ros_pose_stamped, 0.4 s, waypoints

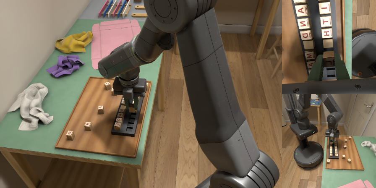R 520 20 877, 0 0 -100, -71 -70 0, 21. Base. Camera -50 338 1552, 61 -39 -69, -58 -82 -5
pose: {position: {x: 0.5196, y: 0.0203, z: 0.8771}, orientation: {x: -0.923, y: 0.384, z: -0.001, w: 0.000}}
gripper: {position: 0.0207}
base: {forward: 0.0000, left: 0.0000, turn_left: 0.000}

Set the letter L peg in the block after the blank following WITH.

pose: {position: {x: 0.5198, y: 0.0216, z: 0.8539}, orientation: {x: -0.923, y: 0.384, z: -0.002, w: 0.000}}
gripper: {position: 0.0000}
